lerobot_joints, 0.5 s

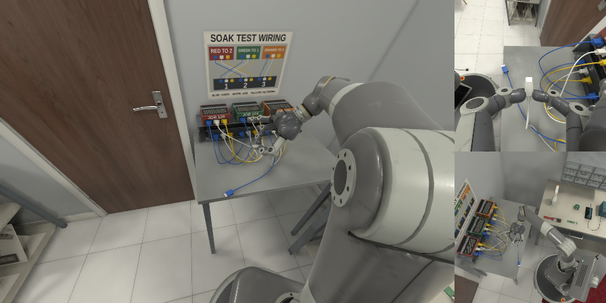R joints -48 10 -51 97 10 112 -68, 507 214 178, -16 63 -76, 93 35 9, 10, tips 0 -20 157, 30 126 155, 0 13 160, -30 126 156. Torso joints 500. Base. Head 17 41. Camera 37 206 558, 71 20 -67, 28 -96 1
{"j1.pos": -47.8, "j2.pos": 10.1, "j3.pos": -51.4, "j4.pos": 96.9, "j5.pos": 10.4, "j6.pos": 111.6, "j7.pos": -68.2, "grip.pos": 6, "thumb_x.pos": 0.0, "thumb_y.pos": -19.7, "thumb_z.pos": 157.5, "index_x.pos": 30.3, "index_y.pos": 126.2, "index_z.pos": 154.9, "middle_x.pos": 0.0, "middle_y.pos": 13.2, "middle_z.pos": 159.7, "ring_x.pos": -30.3, "ring_y.pos": 125.7, "ring_z.pos": 156.1, "t1.pos": 500.0, "forward.pos": 0.0, "left.pos": 0.0, "turn_left.pos": 0.0, "pan.pos": 16.5, "tilt.pos": 41.3}

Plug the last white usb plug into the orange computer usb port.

{"j1.pos": -45.5, "j2.pos": 13.0, "j3.pos": -59.1, "j4.pos": 96.4, "j5.pos": 18.2, "j6.pos": 105.9, "j7.pos": -58.6, "grip.pos": 0, "thumb_x.pos": 0.0, "thumb_y.pos": -1.1, "thumb_z.pos": 147.0, "index_x.pos": 30.3, "index_y.pos": 126.3, "index_z.pos": 154.9, "middle_x.pos": 0.0, "middle_y.pos": -15.2, "middle_z.pos": 139.6, "ring_x.pos": -30.3, "ring_y.pos": 126.8, "ring_z.pos": 154.9, "t1.pos": 500.2, "forward.pos": 0.3, "left.pos": 0.0, "turn_left.pos": 0.0, "pan.pos": 16.5, "tilt.pos": 41.3}
